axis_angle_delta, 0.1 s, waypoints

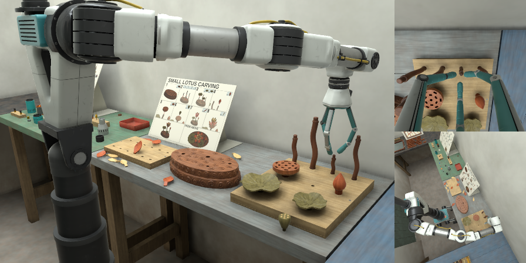R 711 -373 115, 0 0 -100, -43 -90 0, 23, tips 0 -18 200, 16 9 199, -16 9 199. Base. Camera -327 -885 543, 63 71 -31, 74 -67 -4

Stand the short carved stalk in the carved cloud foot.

position: 0.4 -0.3 -1.6; rotation: 0.76 -0.24 0.60 0.4; gripper: 2.3; thumb: 0.0 0.0 0.0; index: 0.0 0.0 0.0; middle: 0.0 0.0 0.0
